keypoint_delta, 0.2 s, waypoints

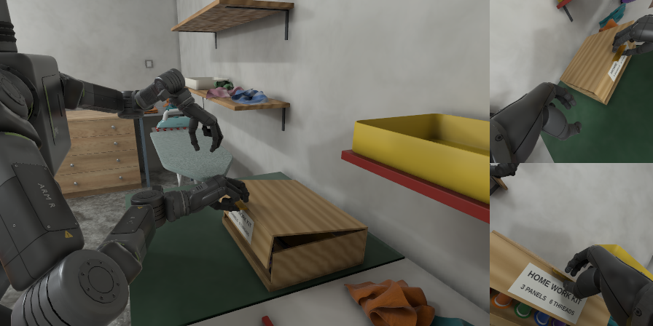R -16 340 695, 74 59 31, 55 -80 23, 14, tips 15 32 124, 24 61 125, 6 61 125, -10 40 66, -21 39 60. L -128 259 926, 0 100 0, -99 0 14, 34, tips 15 -22 125, 24 -71 126, 6 -72 126, -10 -41 66, -21 -39 60. Base. Camera 492, 0 32 95, 100 1 0

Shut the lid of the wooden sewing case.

R497515499506491503500498500t500502500i500499499m500500500l500500500 L500500500504500499495500500t500501500i499500500m500500500r500500500l500500500 B500500500
